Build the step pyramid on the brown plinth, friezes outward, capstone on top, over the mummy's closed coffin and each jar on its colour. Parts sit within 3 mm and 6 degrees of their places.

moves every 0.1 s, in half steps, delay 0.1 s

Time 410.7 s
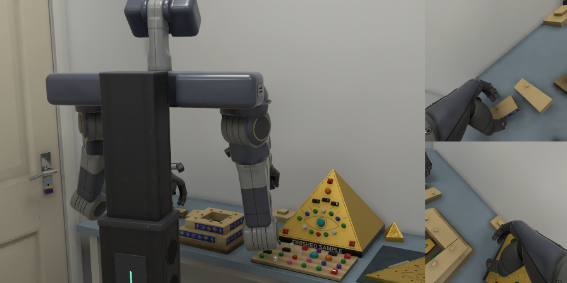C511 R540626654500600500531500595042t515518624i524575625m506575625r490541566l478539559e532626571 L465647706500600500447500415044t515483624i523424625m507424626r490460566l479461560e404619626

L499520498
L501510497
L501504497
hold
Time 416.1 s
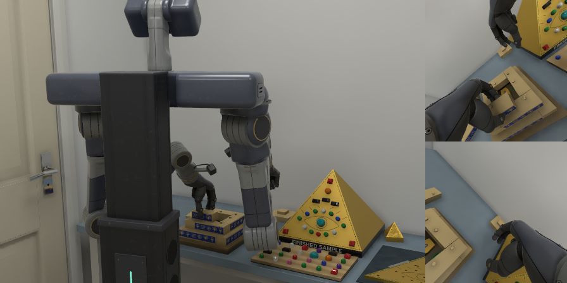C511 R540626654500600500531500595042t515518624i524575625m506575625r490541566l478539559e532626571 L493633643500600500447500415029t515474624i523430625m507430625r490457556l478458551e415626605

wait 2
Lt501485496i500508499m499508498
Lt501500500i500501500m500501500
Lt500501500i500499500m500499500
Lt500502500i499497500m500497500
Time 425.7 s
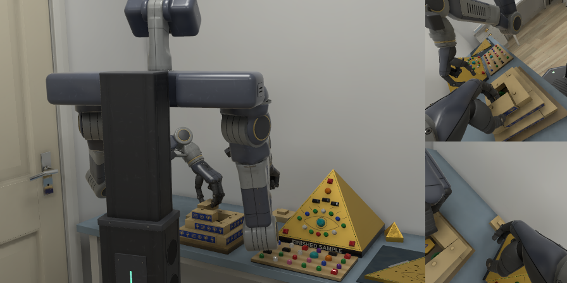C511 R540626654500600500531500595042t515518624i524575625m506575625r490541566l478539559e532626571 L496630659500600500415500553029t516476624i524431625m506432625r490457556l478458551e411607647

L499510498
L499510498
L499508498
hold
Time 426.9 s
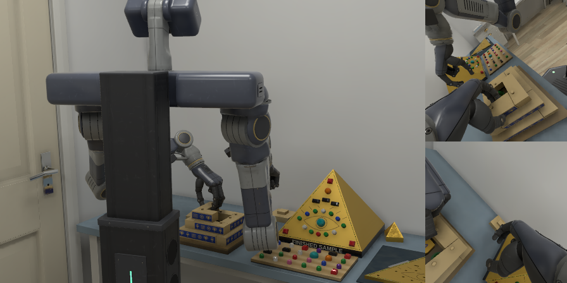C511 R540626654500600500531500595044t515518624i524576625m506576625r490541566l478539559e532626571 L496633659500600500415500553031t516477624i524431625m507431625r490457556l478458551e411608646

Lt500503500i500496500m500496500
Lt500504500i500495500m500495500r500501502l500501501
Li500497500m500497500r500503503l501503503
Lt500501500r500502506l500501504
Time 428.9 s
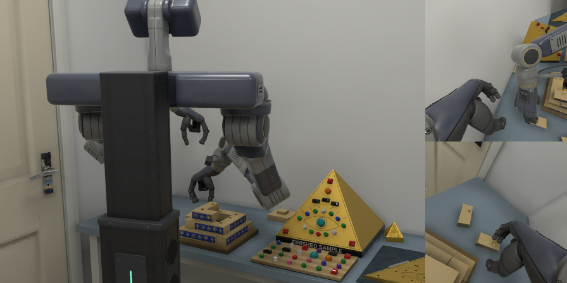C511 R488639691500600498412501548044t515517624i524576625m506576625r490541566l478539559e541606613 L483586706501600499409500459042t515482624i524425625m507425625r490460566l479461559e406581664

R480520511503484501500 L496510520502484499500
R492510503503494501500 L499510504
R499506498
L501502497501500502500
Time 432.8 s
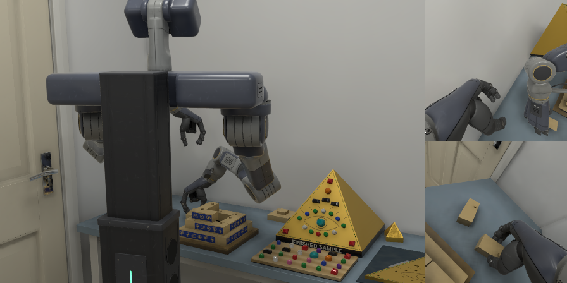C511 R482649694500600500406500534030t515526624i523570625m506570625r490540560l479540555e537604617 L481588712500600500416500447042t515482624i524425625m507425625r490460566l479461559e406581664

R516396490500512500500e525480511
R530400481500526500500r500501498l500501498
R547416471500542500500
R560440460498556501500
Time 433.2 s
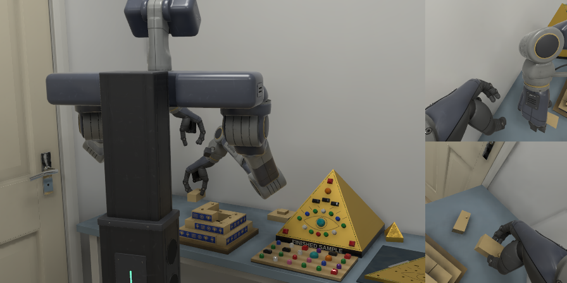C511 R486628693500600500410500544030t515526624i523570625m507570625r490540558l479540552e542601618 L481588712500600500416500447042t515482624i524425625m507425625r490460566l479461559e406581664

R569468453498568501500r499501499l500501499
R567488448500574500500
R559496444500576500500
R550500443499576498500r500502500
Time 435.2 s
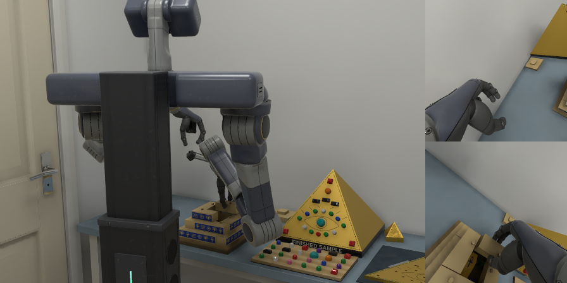C511 R512630656500600500553500585030t515526624i523570625m507570625r490543556l478542551e533624580 L481588712500600500416500447042t515482624i524425625m507425625r490460566l479461559e406581664

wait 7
R499500498
hold
hold
hold
hold
hold
hold
R497500497
R494500496
R494502496502498499500
R494502496
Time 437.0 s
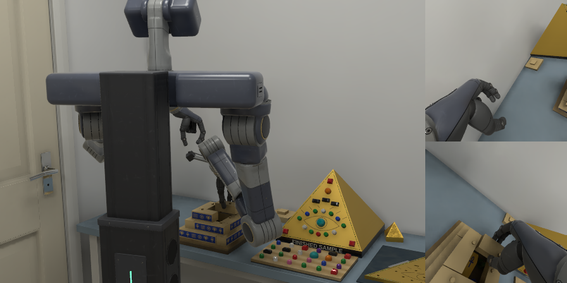C511 R511630656500600500553500585030t515526624i523570625m507570625r490543556l478542551e533624580 L481588712500600500416500447042t515482624i524425625m507425625r490460566l479461559e406581664

R497506497
R499510498
R501510497
R501508497
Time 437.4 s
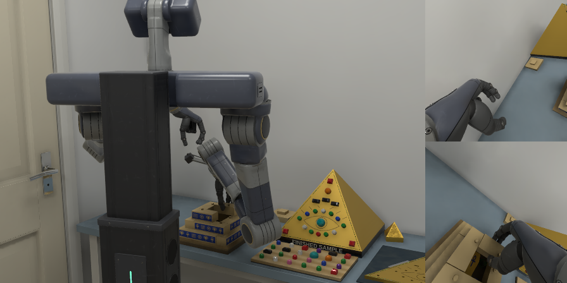C511 R511632656500600501553499585030t515526624i523570625m507570625r490543556l478542551e532625578 L481588712500600500416500447042t515482624i524425625m507425625r490460566l479461559e406581664

hold
hold
hold
hold
hold
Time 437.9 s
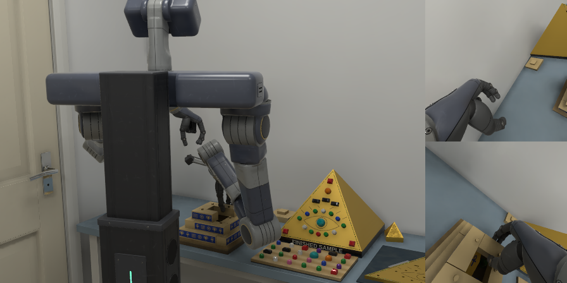C511 R511633656500600501553499585030t515526624i523570625m506570625r490543556l478542551e532625577 L481588712500600500416500446042t515482624i524425625m507425625r490460566l479461559e406581664

Rt501515496i499492498m499492497
Rt500499500i500499500m500499500
Rt500499500i500502500m500501500
Rt500498500i500503500m500503500
R499502498t500497500i500504500m500504500
Rt500494500i500505500m500506500r500499502l500499501
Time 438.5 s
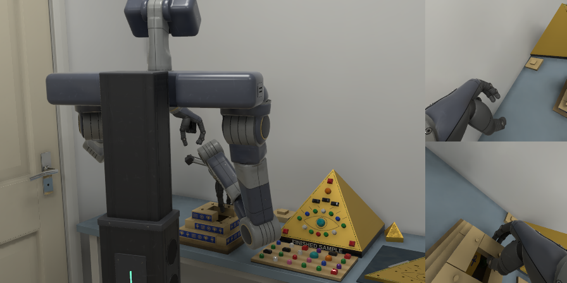C511 R511633656500600501553499585035t515523624i523573625m506573625r490543556l478542551e532625577 L481588712500600500416500446042t515482624i524425625m507425625r490460566l479461559e406581664

Ri500502500m500503500r500500504l501497503
R501498497t500497500i500501500r500499504l500499504
R501494497l500499503
R501486497r500497504l500501504
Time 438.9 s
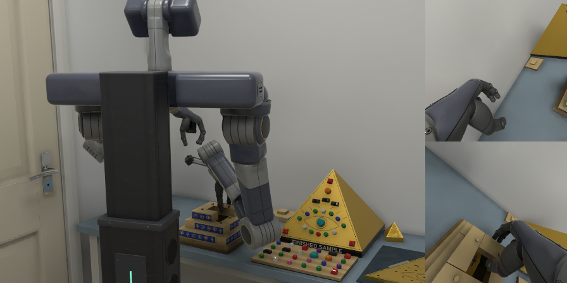C511 R511633656500600501553499585044t515518624i523576625m506576625r490542560l478540554e532625577 L481588712500600500416500447042t515482624i524425625m507425625r490460566l479461559e406581664

R499472498r500498504l501499504
R497458499r500499504l501499504
R488462502500496500500
R475478508500492500500
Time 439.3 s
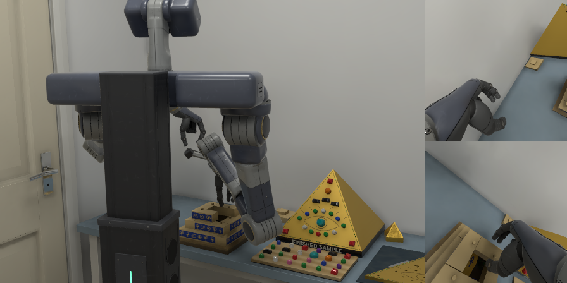C511 R510627656500600501552499585044t515517624i523576625m506576625r490540565l479539559e533624582 L481588712500600500416500447042t515482624i524425625m507425625r490460566l479461559e406581664

R453492516500488500500
R428498525500480500500
R406510534500474500500e494478557
R391528539501470502500e487478555
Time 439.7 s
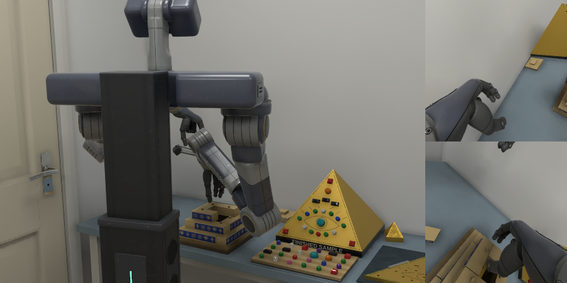C511 R498625661501600501542499591044t515517624i523576625m506576625r490540566l479539560e533621592 L481588712500600500416500446042t515482624i524425625m507425625r490460566l479461559e406581664

R387542541501468502500
R388552538501470502500
R402554534501474502500
R422552527501478502500
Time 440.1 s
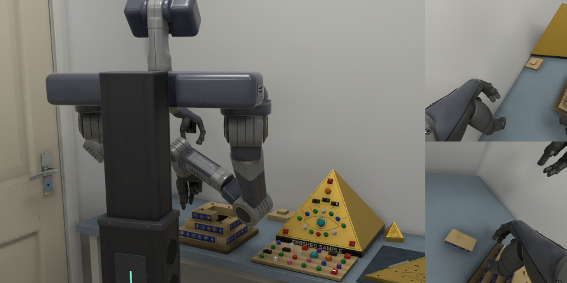C511 R473635670500600500520500598044t515517624i523576625m506576625r490540566l479539560e529616603 L481588712500600500416500446042t515482624i524425625m507425625r490460566l479461559e406581664

R447542518501484502500
R471532508501490502500
R489520504
R497510499
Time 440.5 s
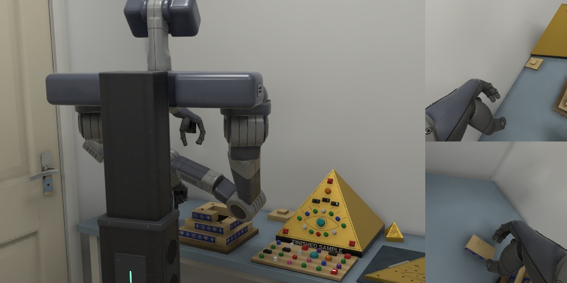C511 R463644674500600500510500600044t515517624i523576625m506576625r490540566l479539560e524615606 L481588712500600500416500447042t515482624i524425625m507425625r490460566l479461559e406581664

R501502497
hold
hold
R501510497 L501498497
R501522496
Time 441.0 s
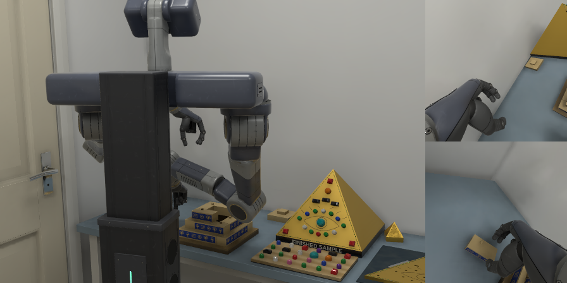C511 R463644674500600500510500600044t515517624i523576625m506576625r490540566l479539560e524615606 L481588712500600500416500447042t515482624i524425625m507425625r490460566l479461559e406581664

R501528496
R501528497
R501520497
R501510497
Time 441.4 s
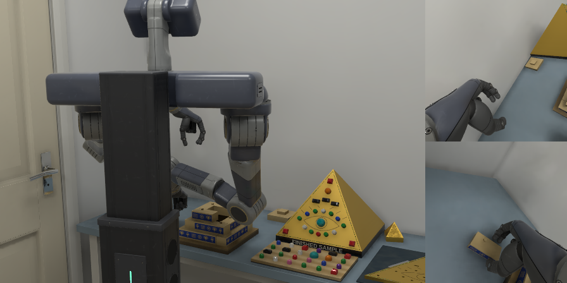C511 R463650673500600500510500599044t515517624i523576625m506576625r490540566l479539560e524616604 L481588712500600500416500446042t515482624i524425625m507425625r490460566l479461559e406581665

hold
R501500497
hold
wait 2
Rt500508500i500492500m500492500
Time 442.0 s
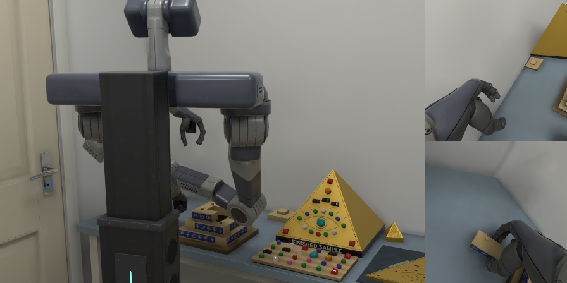C511 R463652673500600500510500600044t515517624i523576625m506576625r490540566l479539560e524616603 L481588712500600500416500447042t515482624i524425625m507425625r490460566l479461559e406581665

Rt500504500i500498500m500498500
Rt501513498i500494499m500494498r500501498l500501498
Rt500504500i500495500m500495500r500500501l500501500
Rt500499500i500500501m500500501r500500501l500500501
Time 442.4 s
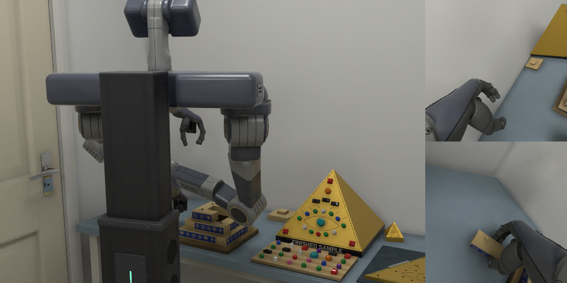C511 R463652673500600500510500599033t515524624i524571625m506572625r490540565l479539558e524616603 L481588712500600500416500447042t515482624i524425625m507425625r490460566l479461559e406581665

Rt501510498i499495499m500495499r500500499l501500500
R501498497500498500500t502524493i499490497m500491496r500500497l500500497
Rt503530490i499486496m499487495l501500497
R501496497m499487495r500500497l501500497
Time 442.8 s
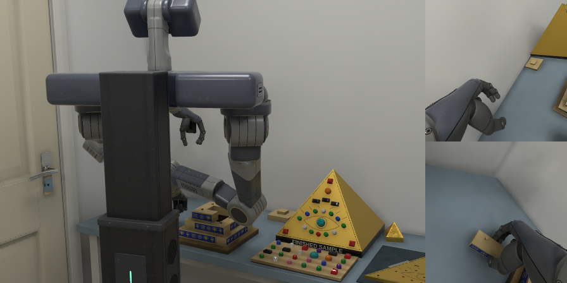C511 R463652673500600500509500600030t515525624i524570625m507570625r490540564l479540557e525616603 L481588712500600500416500447042t515482624i524425625m507425625r490460566l479461559e406581665

R501490497t503530490i498484496m499485495r500500497
R501468497r500500497l500500498e503490514
R501440497r500500497l500500498e502484525
R509416495500496500500e505484526
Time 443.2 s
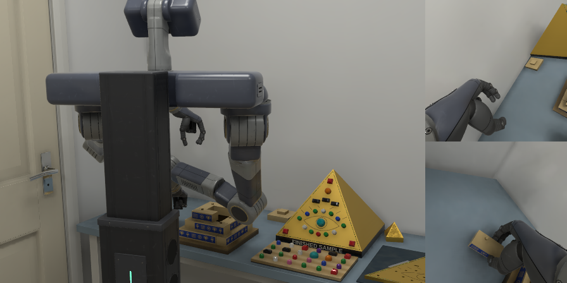C511 R463647673500600500509500600030t515526624i523570625m506570625r490540560l479540555e525616604 L481588712500600500416500446042t515482624i524425625m507425625r490460566l479461559e406581664

R519398487500488500500t503529490r500501497l500501498e512484523
R540398474500474500500
R564414457500458500500
R588440442500444500500t502528490i499485496m500486495r499501499l500501499
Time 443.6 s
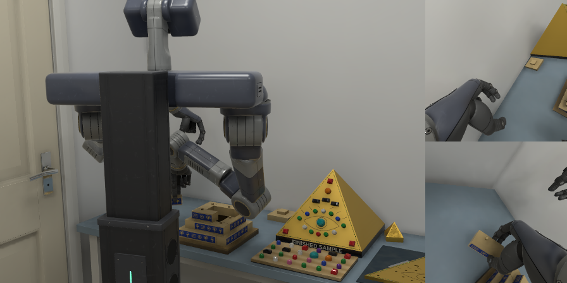C511 R469626670500600500495500600030t515525624i523570625m506570625r490541557l479541552e528613608 L481588712500600500416500446042t515482624i524425625m507425625r490460566l479461559e406581664

R605468430499434498500
R610488426497428499500
R610496426498426501500i498486496r500502499
R601498431500430500500e527516425
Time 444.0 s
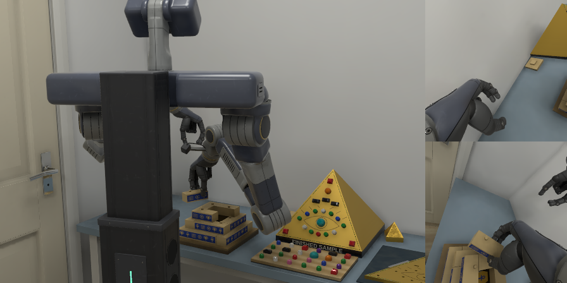C511 R492620655500600500447500585030t515525624i524570625m507570625r490541557l478541552e540619591 L481588712500600500415500447042t515482624i524425625m507425625r490460566l479461559e406581664

R587500440500438500500
R567504454498454501500
R543512471498472501500
R522522484498484501500
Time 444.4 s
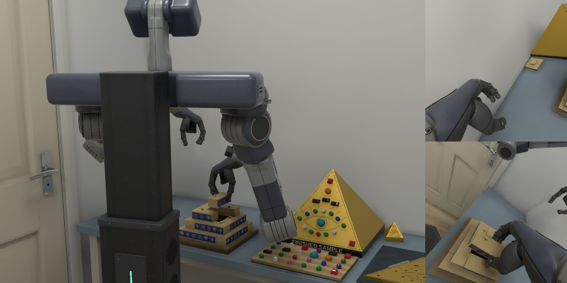C511 R509620644500600501418499557030t515526624i524570625m507570625r490543556l478542551e544622578 L481588712500600500416500446042t515482624i524425625m507425625r490460566l479461559e406581664

R508534493
R501540497
R499536498499500498500
R499526498
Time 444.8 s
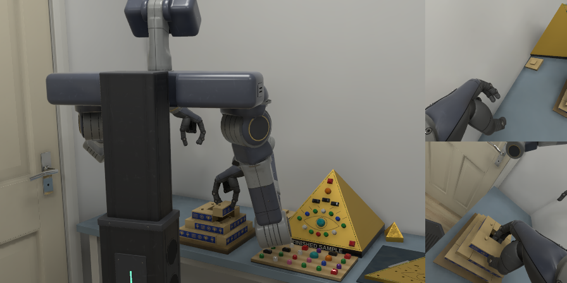C511 R510627643499600500415499553030t515526624i524570625m507570625r490543556l478542551e540624573 L481588712500600500416500446042t515482624i524425625m507425625r490460566l479461559e406581665

R499514498
hold
R499500498
hold
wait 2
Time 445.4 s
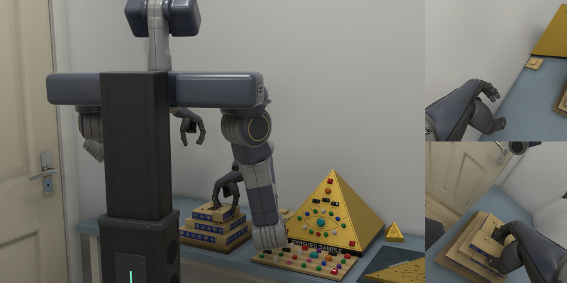C511 R510630643500600500415500553030t515526624i524570625m507570625r490543556l478542551e537625571 L481588712500600500416500447042t515482624i524425625m507425625r490460566l479461559e406581664

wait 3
R501500502
R500500506499502503500t503527491l500500499
R499502504
R501502502
R500506500
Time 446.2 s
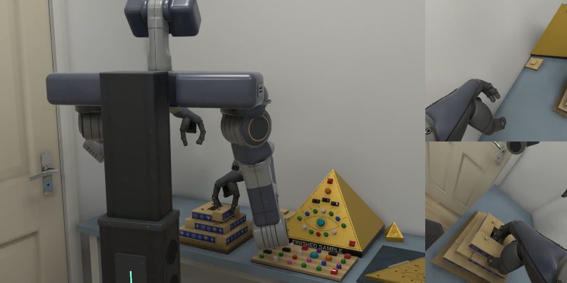C511 R510631644499600499416500554030t515525624i524570625m507570625r490543556l478542551e538624572 L481588712500600500416500446042t515482624i524425625m507425625r490460566l479461559e406581664

R500510500
R499510498
R499508498
Rm499487495
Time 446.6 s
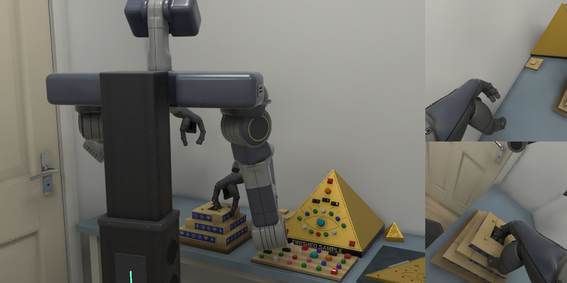C511 R510633644499600499416500554030t515525624i524570625m507570625r490543556l478541551e537625571 L481588712500600500416500447042t515482624i524425625m507425625r490460566l479461559e406581664

hold
R501500497
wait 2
Rt502521494i499489497m499490497
Rt501507498i500496499m500496499
Rt500499500i500501500m500501500
Rt500498500i500502500m500502500
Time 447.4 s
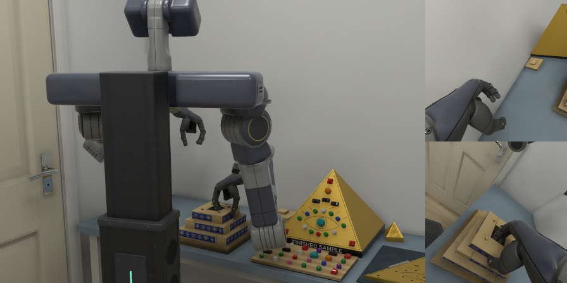C511 R510633644499600499416500554031t515524624i524570625m506571625r490543556l478541551e536625570 L481588712500600500416500446042t515482624i524425625m507425625r490460566l479461559e406581664

Rt500497500i500503500m500503500
Rt500496500i500504500m500504500
Rt500495500r500498504l500499503
Rt500497500m500501500r500499504
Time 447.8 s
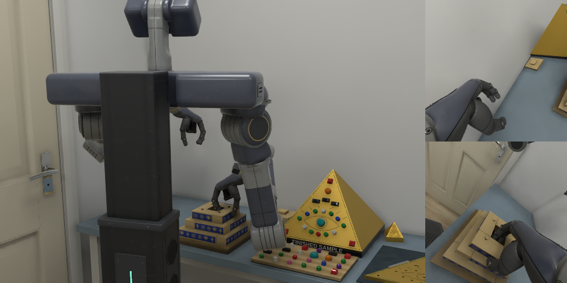C511 R511633644499600499416500554040t515520624i524575626m506575625r490543556l478541551e536625570 L481588712500600500416500447042t515482624i524425625m507425625r490460566l479461559e406581664

Rr500498507l501498506
Rr500499504l501499503
Rr500500503
Rr500500502l500500502
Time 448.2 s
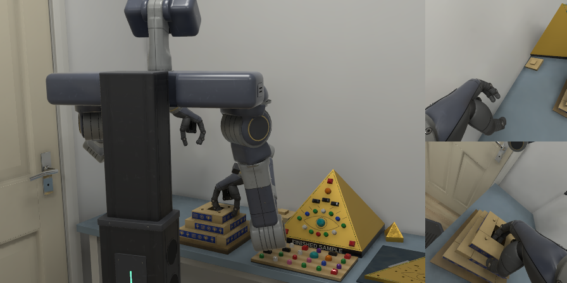C511 R510633644499600499416500554042t515518624i524576626m506575625r490541563l478539556e536625570 L481588712500600500416500447042t515482624i524425625m507425625r490460566l479461559e406581664

Rr500500502
R499498498r500500502
R499494498r500500502l501500502
R499484498
R499464498
R499446498
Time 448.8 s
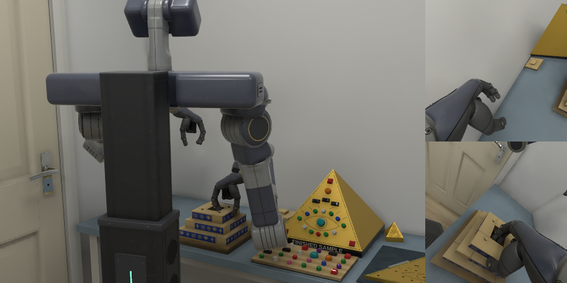C511 R510632644499600499416500554042t515518624i524576626m506575625r490541566l479539559e537625571 L481588712500600500416500446042t515482624i524425625m507425625r490460566l479461559e406581664

R501442497
R501448497
R499466498
R499486498
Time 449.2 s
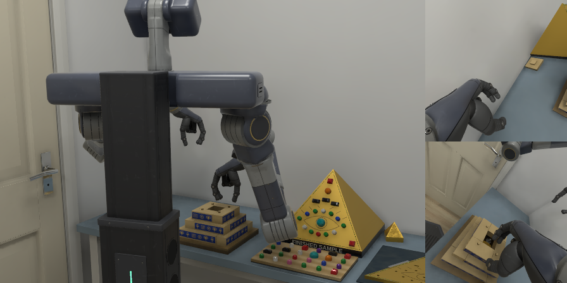C511 R511620644499600499416500554042t515518624i524576626m506575625r490541566l479539560e545621579 L481588712500600500416500446042t515482624i524425625m507425625r490460566l479461559e406581664

R499496498
R499498498
hold
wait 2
R505502502
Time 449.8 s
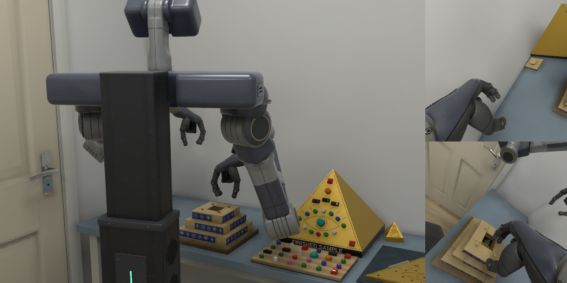C511 R510618644499600499416500554042t515518624i524576626m506575625r490541566l479539560e546621580 L481588712500600500416500447042t515482624i524425625m507425625r490460566l479461559e406581664

R517506513499502498500
R535510528499504496500
R552516541500504494500e513490519
R566520551500504494500e508490525
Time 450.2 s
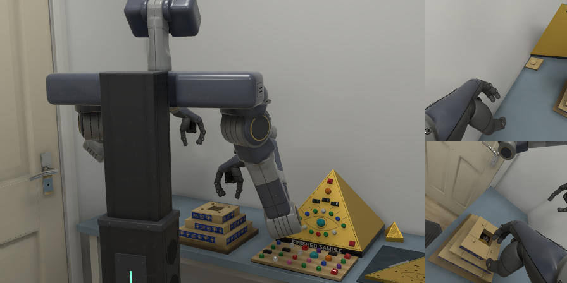C511 R514620648500600499417501555042t515518624i524576626m506575625r490541566l479539560e548620582 L481588712500600500416500446042t515482624i524425625m507425625r490460566l479461559e406581665

R577522558500504494500e510488530
R587522561501504496500e512484534
R590522560501504497500e512482536
R588522554e510482537
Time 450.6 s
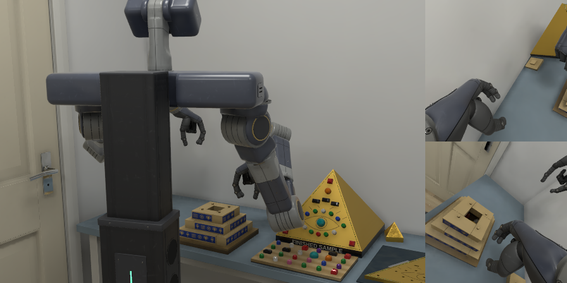C511 R531625661504600498418505558042t515518624i524576626m506575625r490541566l479539560e550617588 L481588712500600500416500446042t515482624i524425625m507425625r490460566l479461559e406581664

R580520549e507482538
R569518542503500501500e506480536
R558516533503500503500e504482530
R543514526504498505500e503484527
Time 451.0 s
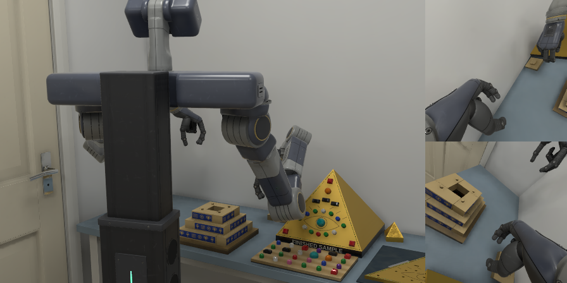C511 R549630672504600498419504558042t515518624i524576626m506575625r490541566l479539560e552613596 L481588712500600500416500447042t515482624i524425625m507425625r490460566l479461559e406581664

R529512517e501488523
R518506511501498502500e501490516
R508502504501500502500e501494510
hold
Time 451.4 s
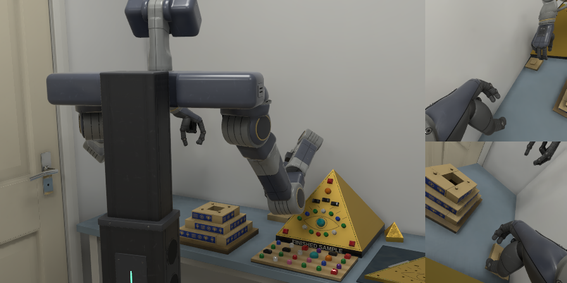C511 R556632677500600499418501557042t515518624i524576626m506575625r490541566l479539560e553610601 L481588712500600500416500446042t515482624i524425625m507425625r490460566l479461559e406581664

hold
hold
hold
R502508506t500493500i500507500m500507500
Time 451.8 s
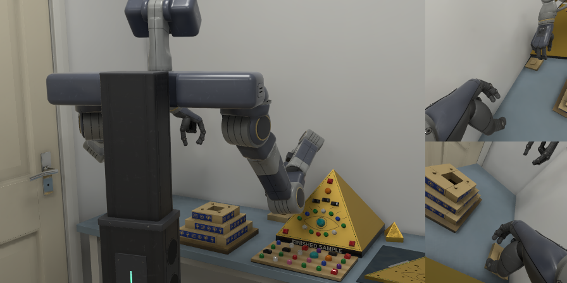C511 R557632677500600500418500558042t515518624i524576626m506575625r490541566l479539560e552610601 L481588712500600500416500447042t515482624i524425625m507425625r490460566l479461559e406581665

R506518519t500485500i500515500m500515500
R514532542t500478500i500522500m500522500
R519544561t500480500i500519500m500519500
R519542563
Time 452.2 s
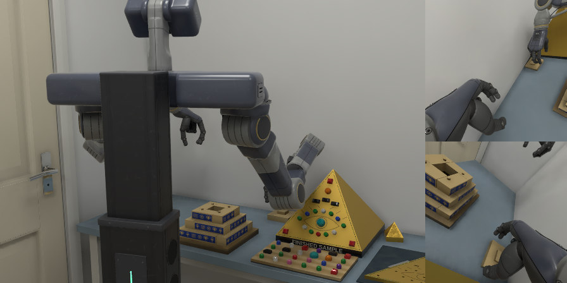C511 R559638684500600499418500557081t515500625i524596626m506594626r490541566l479539560e553608604 L481588712500600500416500446042t515482624i524425625m507425625r490460566l479461559e406581665

R516534552502498499500
R510520530
R503508509m500501500
R500502500
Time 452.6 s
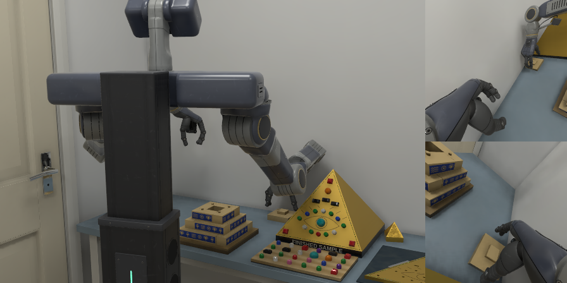C511 R562645694500600500418500557096t515491624i524602626m506601626r490541566l479539560e555600612 L481588712500600500416500447042t515482624i524425625m507425625r490460566l479461559e406581665

hold
hold
hold
R499512498
R499526498499502498500
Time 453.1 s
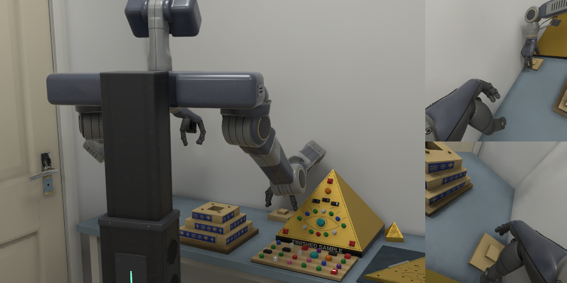C511 R562645694500600500418500557096t515491624i524602626m506602626r490541566l479539560e555600612 L481588712500600500416500446042t515482624i524425625m507425625r490460566l479461559e406581664

R497534499
R497536499
R499524498
R499512496
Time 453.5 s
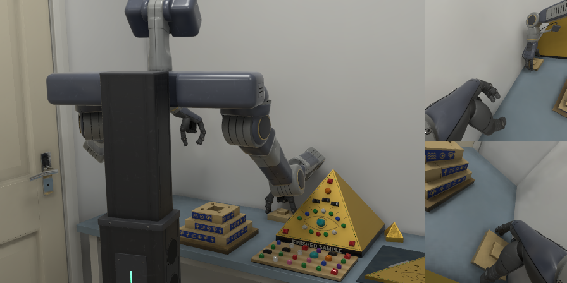C511 R562652694501600499418501558096t515491624i524602626m506602626r490541566l479539560e554600612 L481588712500600500416500446042t515482624i524425625m507425625r490460566l479461559e406581664

hold
R499500498
hold
hold
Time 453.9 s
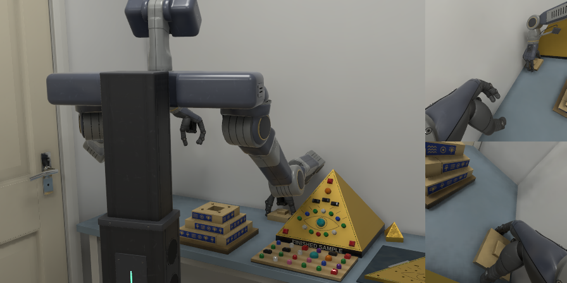C511 R562654694501600500418501558096t515491624i524602626m506602626r490541566l479539560e554600612 L481588712500600500416500447042t515482624i524425625m507425625r490460566l479461559e406581664

hold
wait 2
R499496496
hold
hold
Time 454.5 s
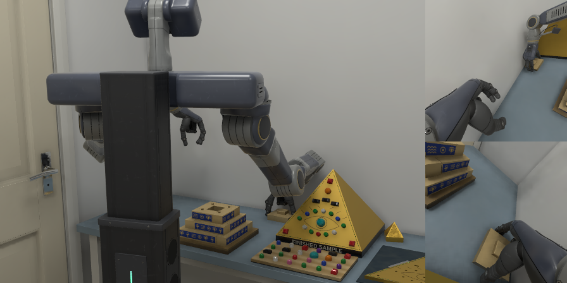C511 R562654694501600500418501557096t515491624i524602626m506602626r490541566l479539560e554600612 L481588712500600500416500447042t515482624i524425625m507425625r490460566l479461559e406581664

hold
Rt500509500i500494500m500492500
Rt500511500i500490500m500489500
Rt500504500m500496500
Ri500503500
Rt500512502i499499501m500496500r500500498l500500499
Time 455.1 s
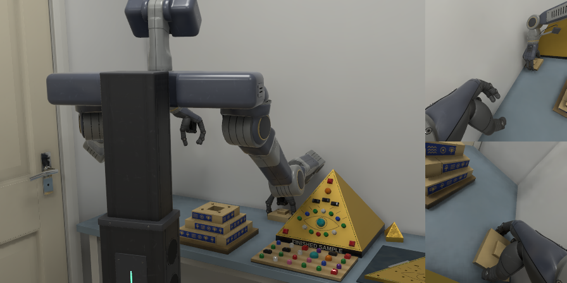C511 R562654694501600500418501557082t515498624i524594626m506595626r490541566l479539560e554600612 L481588712500600500416500447042t515482624i524425625m507425625r490460566l479461559e406581664

Rt501524501i499492501m500489499r500500497l500500497
Rt501531499i499485501m500484499r500500497
Rt501529499m500484499r500500497l501500497
R497494499m499483499r500500497
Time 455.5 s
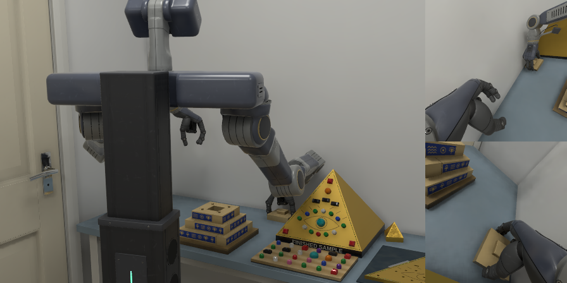C511 R562654694501600500418501558079t515501625i524595626m507595625r490541564l479539557e554600612 L481588712500600500416500447042t515482624i524425625m507425625r490460566l479461559e406581664

R497488499r500500497l501501498
R499466496r500500497l500500498
R499436496
R490412491r500501497l500500498
